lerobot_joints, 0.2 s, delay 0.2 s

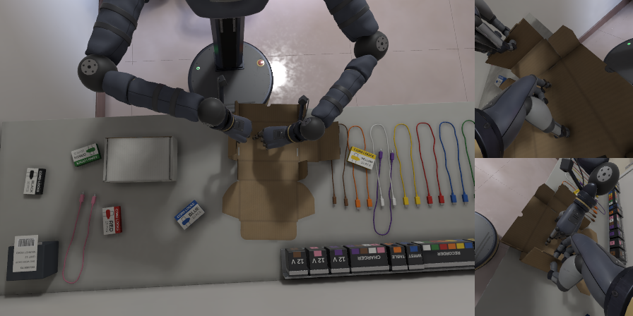R joints 85 28 -89 97 89 -65 -9, 495 -21 917, -4 -22 -98, 21 95 -22, 0, tips 17 36 106, 19 53 108, 6 45 63, -10 41 56, -22 42 51. L joints 60 39 -73 87 98 -65 -59, 512 113 812, 1 2 -100, 10 100 2, 71, tips 15 11 123, 15 -107 123, 7 -43 74, -10 -40 66, -21 -39 59. Torso joints 663. Base. Camera 712 -42 1778, -14 2 -99, 9 100 1
{"right_j1.pos": 84.7, "right_j2.pos": 27.9, "right_j3.pos": -89.0, "right_j4.pos": 97.2, "right_j5.pos": 88.8, "right_j6.pos": -65.3, "right_j7.pos": -9.4, "right_grip.pos": 0, "right_thumb_x.pos": 16.7, "right_thumb_y.pos": 35.7, "right_thumb_z.pos": 105.8, "right_index_x.pos": 18.9, "right_index_y.pos": 53.1, "right_index_z.pos": 108.1, "right_middle_x.pos": 6.4, "right_middle_y.pos": 44.6, "right_middle_z.pos": 63.2, "right_ring_x.pos": -10.2, "right_ring_y.pos": 41.3, "right_ring_z.pos": 56.2, "right_little_x.pos": -22.0, "right_little_y.pos": 41.8, "right_little_z.pos": 51.1, "left_j1.pos": 60.4, "left_j2.pos": 39.2, "left_j3.pos": -73.0, "left_j4.pos": 86.7, "left_j5.pos": 97.9, "left_j6.pos": -64.7, "left_j7.pos": -58.8, "left_grip.pos": 74, "left_thumb_x.pos": 15.1, "left_thumb_y.pos": 10.5, "left_thumb_z.pos": 122.6, "left_index_x.pos": 14.9, "left_index_y.pos": -107.3, "left_index_z.pos": 122.9, "left_middle_x.pos": 6.6, "left_middle_y.pos": -43.3, "left_middle_z.pos": 74.5, "left_ring_x.pos": -9.8, "left_ring_y.pos": -40.1, "left_ring_z.pos": 66.0, "left_little_x.pos": -21.4, "left_little_y.pos": -39.2, "left_little_z.pos": 59.4, "t1.pos": 662.9, "forward.pos": 0.0, "left.pos": 0.0, "turn_left.pos": 0.0}

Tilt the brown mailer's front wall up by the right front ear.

{"right_j1.pos": 76.2, "right_j2.pos": 47.7, "right_j3.pos": -80.4, "right_j4.pos": 107.3, "right_j5.pos": 96.7, "right_j6.pos": -53.1, "right_j7.pos": -24.2, "right_grip.pos": 21, "right_thumb_x.pos": 16.8, "right_thumb_y.pos": 21.4, "right_thumb_z.pos": 108.0, "right_index_x.pos": 16.8, "right_index_y.pos": 70.4, "right_index_z.pos": 107.9, "right_middle_x.pos": 6.4, "right_middle_y.pos": 44.4, "right_middle_z.pos": 69.6, "right_ring_x.pos": -10.1, "right_ring_y.pos": 40.3, "right_ring_z.pos": 61.9, "right_little_x.pos": -21.0, "right_little_y.pos": 39.3, "right_little_z.pos": 56.3, "left_j1.pos": 59.8, "left_j2.pos": 38.9, "left_j3.pos": -73.3, "left_j4.pos": 85.9, "left_j5.pos": 97.8, "left_j6.pos": -64.4, "left_j7.pos": -59.4, "left_grip.pos": 58, "left_thumb_x.pos": 15.1, "left_thumb_y.pos": 6.7, "left_thumb_z.pos": 123.4, "left_index_x.pos": 15.0, "left_index_y.pos": -109.2, "left_index_z.pos": 121.3, "left_middle_x.pos": 6.6, "left_middle_y.pos": -43.2, "left_middle_z.pos": 74.5, "left_ring_x.pos": -10.0, "left_ring_y.pos": -40.0, "left_ring_z.pos": 65.6, "left_little_x.pos": -20.7, "left_little_y.pos": -38.6, "left_little_z.pos": 58.8, "t1.pos": 662.4, "forward.pos": 0.0, "left.pos": 0.0, "turn_left.pos": 0.0}
